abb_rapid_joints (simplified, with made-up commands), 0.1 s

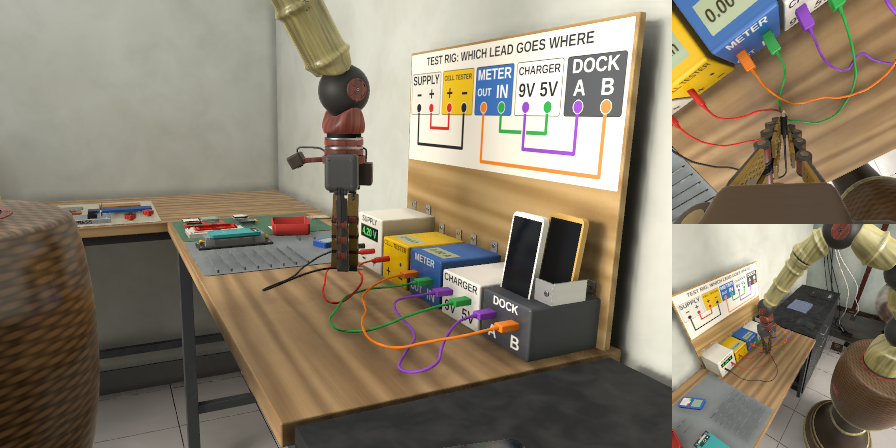R joints 27 25 32 91 0 32 38, 535 -263 83, 0 0 -100, -91 -42 0, 10. Torso joints 266. Base. Camera -234 -738 328, 83 53 -20, 54 -84 0
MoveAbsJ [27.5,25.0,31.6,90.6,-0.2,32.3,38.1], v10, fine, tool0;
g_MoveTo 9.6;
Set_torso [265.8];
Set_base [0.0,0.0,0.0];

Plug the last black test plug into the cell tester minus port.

MoveAbsJ [25.4,29.5,29.5,85.0,0.0,35.5,21.5], v300, fine, tool0;
g_MoveTo 0.0;
Set_base [0.1,0.0,0.0];
